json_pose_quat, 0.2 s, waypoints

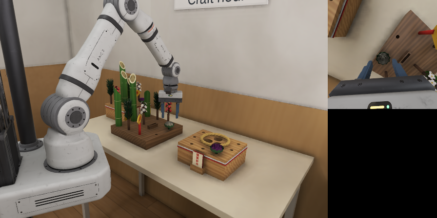R 520 236 117, -1 -1 -100, -90 43 0, 57. Base. Camera 69 -748 507, 37 87 -31, 92 -39 1
{"arm": {"position": [0.520, 0.236, 0.117], "rotation": [0.006, 0.536, -0.844, 0.002], "gripper": 0.057}, "base": [0.000, 0.000, 0.000]}

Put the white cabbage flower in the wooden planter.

{"arm": {"position": [0.520, 0.239, 0.104], "rotation": [0.005, 0.541, -0.841, 0.001]}, "base": [0.000, 0.000, 0.001]}
